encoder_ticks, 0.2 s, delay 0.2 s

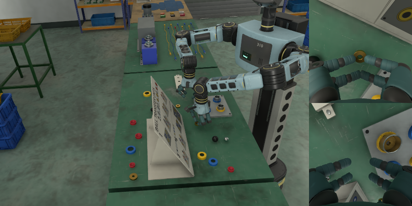R joints 79 43 -86 109 82 -89 -65, 439 -135 56, -1 0 -100, -65 76 0, 34, tips 19 -25 110, 19 25 110, -19 25 110, -19 -25 110. L joints 96 18 -112 81 -81 71 -36, 511 56 27, 1 0 -100, -11 -99 0, 15, tips 19 14 109, 19 -17 109, -19 -5 107, -19 5 107. Torso joints 686. Base. Camera 1212 897 889, -39 -73 -56, -86 50 -6
2950,2532,1069,3286,2977,1030,1313,34,19,-25,110,19,25,110,-19,25,110,-19,-25,110,3144,2248,771,2967,1128,2855,1643,15,19,14,109,19,-17,109,-19,-5,107,-19,5,107,686,0,0,2048

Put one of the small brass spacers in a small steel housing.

2944,2473,1059,3074,2969,1068,1345,34,19,-25,110,19,25,110,-19,25,110,-19,-25,110,3217,2295,788,3196,1123,2872,1814,0,19,7,104,19,-5,102,-19,2,101,-19,-2,101,687,0,0,2048
